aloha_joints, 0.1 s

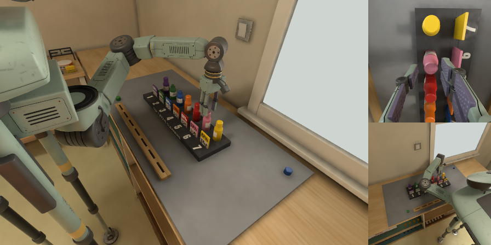R joints -53 107 78 106 71 96 34, 688 -21 151, 0 0 -100, -100 0 0, 43. Torso joints 620. Base. Camera 244 -501 606, 43 64 -64, 84 -54 2
[-0.931, 1.859, 1.369, 1.849, 1.233, 1.676, 0.601, 0.35, 0.620, 0.000, 0.000, 0.000]

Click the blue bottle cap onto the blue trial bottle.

[-0.901, 1.887, 1.347, 1.809, 1.204, 1.701, 0.596, 0.38, 0.620, 0.000, 0.000, 0.000]
